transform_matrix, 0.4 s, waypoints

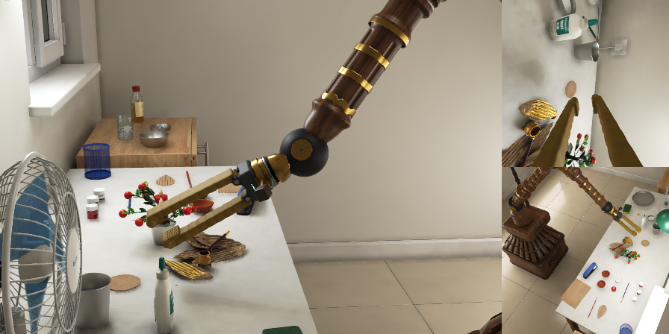R 1136 201 118, 87 -6 -49, 49 20 85, 36. Camera 1063 1438 598, -8 -96 -28, -100 8 0
matrix: -0.052 0.488 0.871 1.136 0.978 0.202 -0.055 0.201 -0.203 0.849 -0.488 0.118; gripper: 0.036

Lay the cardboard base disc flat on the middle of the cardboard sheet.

matrix: 0.150 0.318 0.936 1.214 0.987 0.000 -0.158 0.208 -0.050 0.948 -0.314 0.090
